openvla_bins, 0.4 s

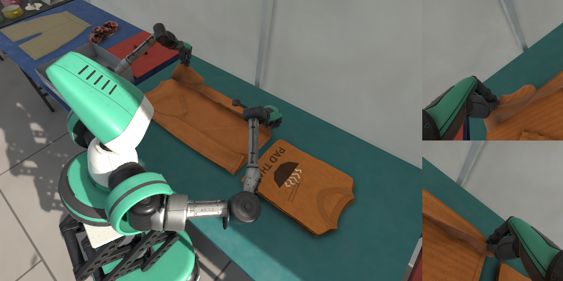R 242 -71 1116, 17 52 83, 66 -69 30, 0, tips 15 40 124, 22 51 126, 5 50 126, -12 47 122, -27 49 109. L -120 -375 1264, 4 63 77, -67 59 -45, 0, tips 13 -44 124, 22 -48 125, 5 -52 126, -13 -47 122, -28 -49 109. Base. Camera 902, -5 -63 -77

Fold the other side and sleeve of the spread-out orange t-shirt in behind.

130 129 128 128 128 128 0 128 128 128 128 128 128 128 128 128 128 128 128 128 128 128 131 128 127 128 129 129 0 128 128 128 128 128 128 128 128 128 128 128 128 128 128 128 128 128 128
